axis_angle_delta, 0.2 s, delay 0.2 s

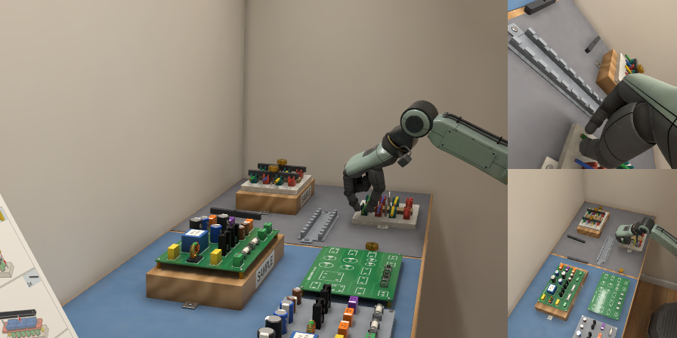R 623 -109 898, -2 -28 -96, 100 -9 1, 1, tips 20 42 148, 22 71 150, 8 54 76, -13 52 68. Base. Camera 399 1483 1320, 30 -93 -21, -95 -31 2

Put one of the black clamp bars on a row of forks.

position: 0.0 0.0 2.1; gripper: 0.5; thumb: 0.0 -0.3 0.0; index: -0.1 0.4 0.0; middle: 0.0 -0.1 1.1; ring: 0.0 -0.3 1.0
base: 0.0 0.0 0.0
